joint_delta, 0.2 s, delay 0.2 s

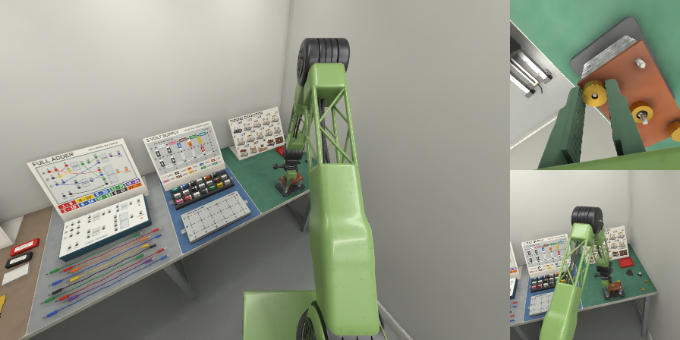R joints 1 52 115 0 13 -97, 779 -13 86, 1 0 -100, 99 11 1, 24. Torso joints 816. Base. Head -1 44. Camera 22 193 919, 72 -1 -69, -2 -100 0

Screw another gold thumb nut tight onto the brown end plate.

R499500500492501886494 E499500
